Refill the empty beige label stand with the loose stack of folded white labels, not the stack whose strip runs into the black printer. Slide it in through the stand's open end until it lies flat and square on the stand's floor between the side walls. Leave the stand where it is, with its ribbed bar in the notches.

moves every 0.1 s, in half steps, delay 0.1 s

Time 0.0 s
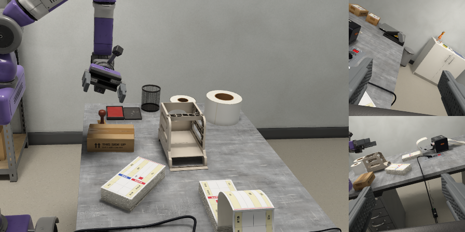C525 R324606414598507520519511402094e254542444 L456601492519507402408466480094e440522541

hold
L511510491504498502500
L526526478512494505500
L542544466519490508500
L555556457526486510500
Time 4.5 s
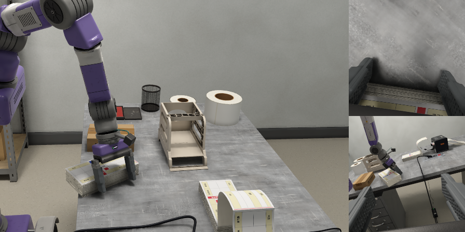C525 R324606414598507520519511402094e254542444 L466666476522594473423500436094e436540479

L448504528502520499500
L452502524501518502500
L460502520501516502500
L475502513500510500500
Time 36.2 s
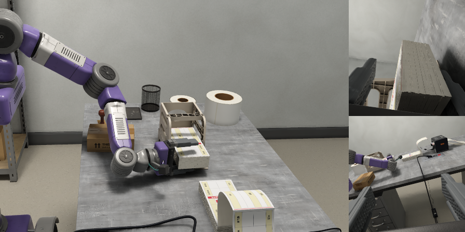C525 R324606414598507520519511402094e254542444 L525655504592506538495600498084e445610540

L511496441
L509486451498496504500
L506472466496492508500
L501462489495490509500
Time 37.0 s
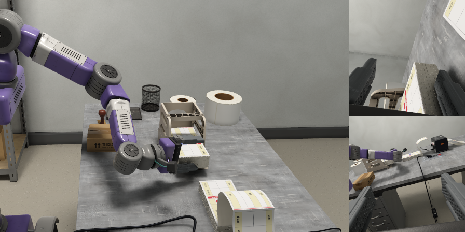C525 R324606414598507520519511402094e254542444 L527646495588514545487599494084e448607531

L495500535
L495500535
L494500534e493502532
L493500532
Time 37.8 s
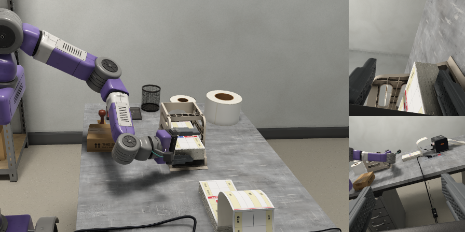C525 R324606414598507520519511402094e254542444 L524646507588514545487599494084e447606543

L489488483500500500508
L476474468498500501510
L465452461496500508500
L460434463494500515500
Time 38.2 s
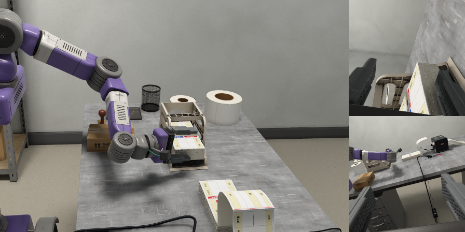C525 R324606414598507520519511402094e254542444 L521643502588515545486599493084e447605542

L455424467490500519500
L456426469490500519500e511470504
L467440475493500516500e509478498
L476458483495498512500e506486495
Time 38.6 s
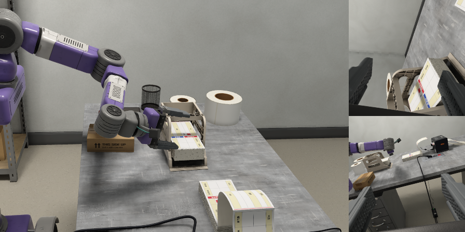C525 R324606414598507520519511402094e254541444 L512627495585530543473595486094e450598543

L488478492
hold
hold
hold
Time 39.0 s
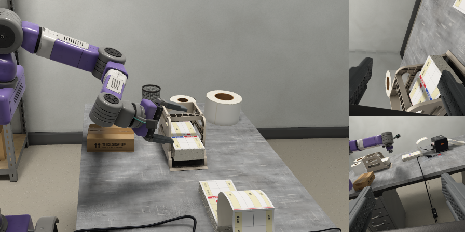C525 R324606414598507520519511402094e254541444 L509623494584534543470594484094e451596543

hold
hold
hold
hold
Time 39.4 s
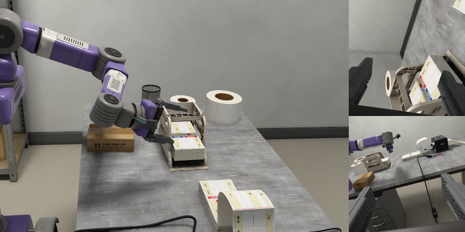C525 R324606414598507520519511402094e254541444 L509623494584534543470594484094e451596543

hold
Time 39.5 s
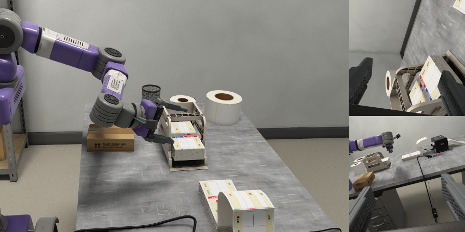C525 R324606414598507520519511402094e254541444 L509623494584534543470594484094e451596543

hold
hold
hold
hold
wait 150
done
